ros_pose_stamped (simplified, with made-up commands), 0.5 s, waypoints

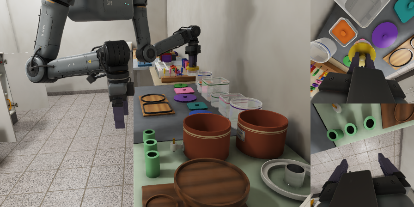R 290 -350 186, 0 0 -100, 42 -91 0, 94. L 262 539 191, 0 0 -100, -43 -90 0, 21. Base. Camera 698 -945 488, -41 85 -34, 91 42 -4
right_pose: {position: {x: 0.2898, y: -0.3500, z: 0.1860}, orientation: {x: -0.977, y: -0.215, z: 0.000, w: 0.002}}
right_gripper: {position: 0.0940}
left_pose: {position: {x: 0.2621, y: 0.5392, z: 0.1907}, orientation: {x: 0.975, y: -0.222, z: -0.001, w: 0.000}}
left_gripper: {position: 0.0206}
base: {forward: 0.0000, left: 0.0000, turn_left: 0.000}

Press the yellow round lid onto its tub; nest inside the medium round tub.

right_pose: {position: {x: 0.2901, y: -0.3503, z: 0.1858}, orientation: {x: -0.977, y: -0.215, z: 0.000, w: 0.002}}
left_pose: {position: {x: 0.4219, y: 0.4319, z: 0.1965}, orientation: {x: 0.909, y: -0.416, z: 0.000, w: -0.001}}
left_gripper: {position: 0.0143}
base: {forward: -0.0002, left: -0.0002, turn_left: 0.000}
